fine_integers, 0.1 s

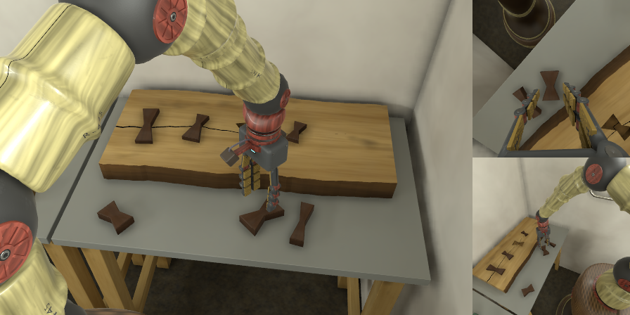R 492 -244 909, -1 0 -100, 75 66 0, 54. Base. Camera -141 -229 1692, 69 4 -73, 4 -100 -2
49238,-24423,90925,-12953,-28543,-21,5385,0,0,0

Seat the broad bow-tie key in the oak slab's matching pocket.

49108,-24433,90497,-12953,-28554,-22,5383,10,2,0
